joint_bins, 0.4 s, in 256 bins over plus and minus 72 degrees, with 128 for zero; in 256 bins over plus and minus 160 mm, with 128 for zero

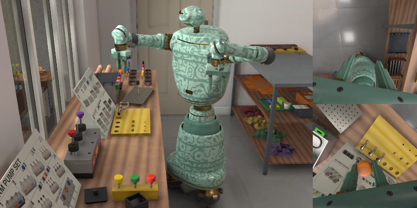R joints 110 13 -75 54 141 -140 -89, 620 -125 248, -1 -1 -100, -9 100 -1, 31. L joints 130 71 -102 103 -124 128 16, 459 403 226, 0 0 -100, 50 -87 0, 47. Torso joints 252. Base. Camera 1864 1317 807, -67 -64 -37, -69 73 0

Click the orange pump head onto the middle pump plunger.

128 124 128 124 126 128 127 49 128 128 128 128 128 128 128 110 128 128 128 128
